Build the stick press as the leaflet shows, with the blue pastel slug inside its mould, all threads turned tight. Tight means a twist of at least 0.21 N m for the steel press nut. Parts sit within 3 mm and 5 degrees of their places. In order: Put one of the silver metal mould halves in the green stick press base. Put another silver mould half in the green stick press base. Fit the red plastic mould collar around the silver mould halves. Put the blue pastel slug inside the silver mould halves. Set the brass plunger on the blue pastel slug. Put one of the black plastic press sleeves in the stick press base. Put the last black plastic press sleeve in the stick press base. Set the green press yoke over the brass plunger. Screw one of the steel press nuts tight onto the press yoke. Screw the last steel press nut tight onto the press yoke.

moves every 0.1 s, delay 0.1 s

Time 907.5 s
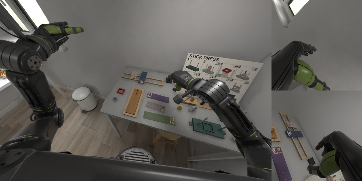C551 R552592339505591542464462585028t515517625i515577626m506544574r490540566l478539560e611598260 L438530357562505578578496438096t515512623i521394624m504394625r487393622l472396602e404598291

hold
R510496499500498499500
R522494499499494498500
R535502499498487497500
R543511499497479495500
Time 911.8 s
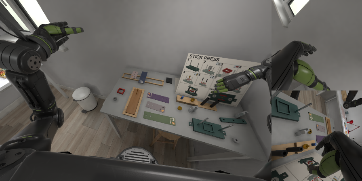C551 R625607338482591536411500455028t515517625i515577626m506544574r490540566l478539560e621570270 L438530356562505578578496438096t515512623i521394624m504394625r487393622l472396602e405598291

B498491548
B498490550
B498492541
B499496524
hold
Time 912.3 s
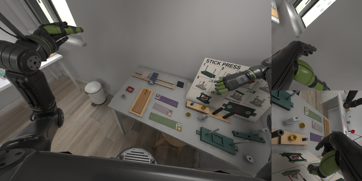C551 R624607339482591536411500455028t515517625i515577626m506544574r490540566l478539560e620570270 L438530356562505578578496438096t515512623i521394624m504394625r487393622l472396602e404598291

hold
hold
hold
hold
R506495492
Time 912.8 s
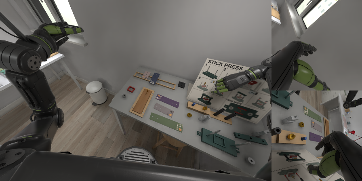C551 R625607338482591536411500455028t515517625i515577626m506544574r490540566l478539560e621570271 L438530356562505578578496438096t515512623i521394624m504394625r487393622l472396602e404598290

R513493484500501500500e509493488
R522499474500502500500e513494478
R529509467499504499500
R532515464499505499500
R531516465499505500500
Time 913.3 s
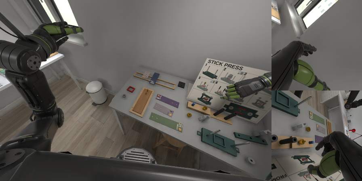C551 R636608327484592537409501459028t515517625i515577626m506544574r490540566l478539560e626568262 L438530356562505578578496438096t515512623i521394624m504394625r487393622l472396602e404598291

R530517465499505500500
R528518468499505500500
R522518475
R514517484500501499500
R505511492
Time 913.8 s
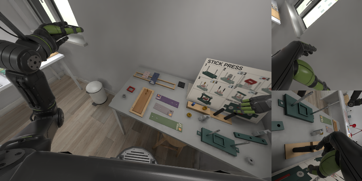C551 R651619310487592537406500466028t515517625i515577626m506544574r490540566l478539560e629569252 L438530357562505578578496438096t515512623i521394624m504394625r487393622l472396602e404598291

hold
hold
hold
R491491502
R480481505500500499500
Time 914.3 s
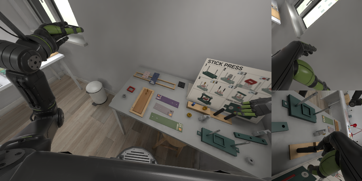C551 R652620309487592537406500467028t515517625i514577626m506544574r490540566l478539560e629570251 L438530357562505578578496438096t515512623i521394624m504394625r487393622l472396602e404598291

R467477509501500498500
R454478513501500498500e506491480
R447480514501501498500
R447482514501501498500
R447483514501500498500
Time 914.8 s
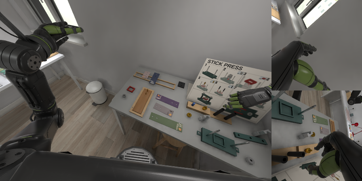C551 R631610317492592538406505468028t515517625i515577626m506544574r490540566l478539560e632566241 L438530357562505578578496438096t515512623i521394624m504394625r487393622l472396602e404598291

R448483515501500497500
R448483515502501497500
R447483515502501497500
R447483515502501497500
R448483514501501497500
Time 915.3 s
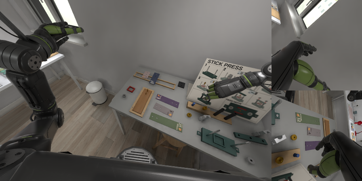C551 R602601326498592540406512469028t515517625i515577626m506544574r490540566l478539560e631568245 L438530357562505578578496438096t515512623i521394624m504394625r487393622l472396602e404598291

R448484514501501498500
R448484514502500498500
R448484514502500497500e484504537
R448484514
R448484514501501499500
